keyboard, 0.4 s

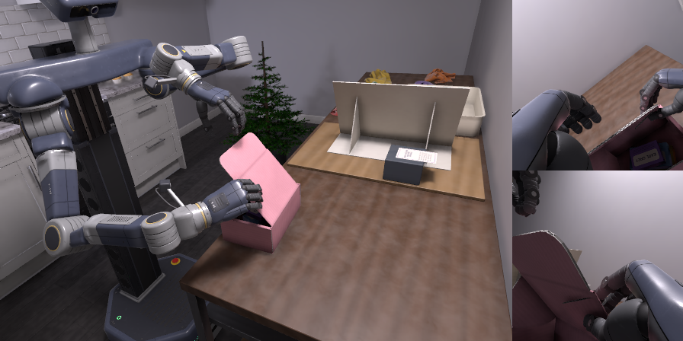R -46 438 659, 52 50 69, 73 -68 -5, 0, tips 18 40 123, 23 57 125, 4 53 124, -12 50 121, -27 53 110. L -109 313 770, 23 97 -12, -85 26 46, 66, tips 15 -7 124, 21 -87 125, 4 -87 125, -12 -87 121, -27 -89 109. Base. Camera 587, -4 49 87, 100 8 0

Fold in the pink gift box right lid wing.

R> a1 f3 w1 k1 l1 x1 L> d18 r2 s9
